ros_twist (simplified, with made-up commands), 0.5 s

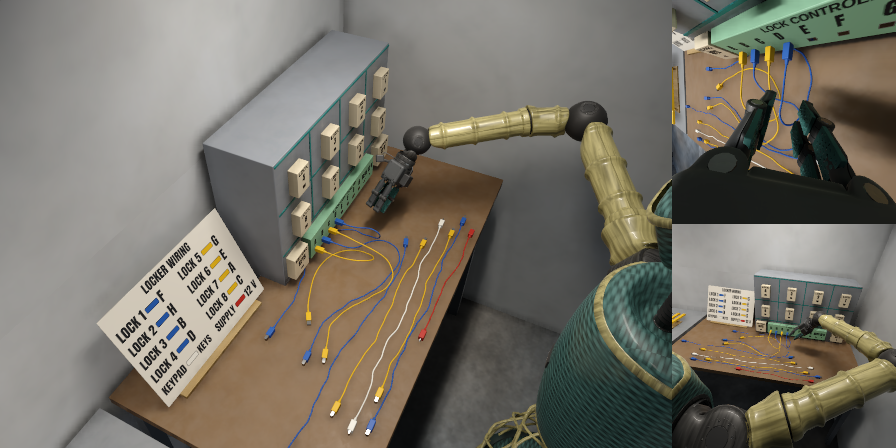R 802 -307 128, 23 59 -77, -13 -77 -63, 32. Base. Camera 295 818 1265, 36 -61 -71, -86 -51 0

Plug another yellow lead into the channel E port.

twist: {linear: {x: -0.075, y: 0.001, z: -0.003}, angular: {x: -0.52, y: 0.15, z: -0.46}}
gripper: {position: 0.032}
cmd_vel: {linear: {x: 0.000, y: 0.000}, angular: {z: 0.000}}
